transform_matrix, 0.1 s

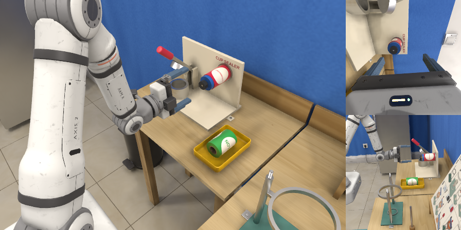R 573 199 188, 100 0 0, 0 8 100, 108. Base. Camera 101 -325 697, 46 59 -67, 75 -66 -6
matrix: -0.001 0.003 1.000 0.573 0.997 0.081 0.001 0.199 -0.081 0.997 -0.003 0.188; gripper: 0.108
base: 0.000 0.000 0.000

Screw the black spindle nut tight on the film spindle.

matrix: 0.000 0.002 1.000 0.563 0.997 0.081 0.000 0.200 -0.081 0.997 -0.002 0.200; gripper: 0.110
